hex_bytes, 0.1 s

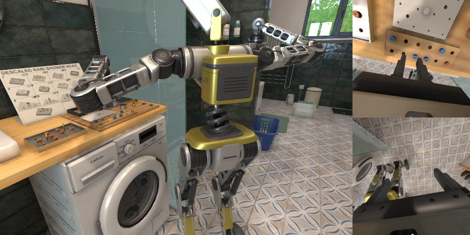R 428 126 1073, 0 100 0, 97 0 25, 110. L -342 279 869, -1 100 0, 56 1 83, 27. Base. Camera 1257, -1 37 93, 100 2 0

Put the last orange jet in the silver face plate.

8008008008008008000007DF91F80A800800800C03800800800
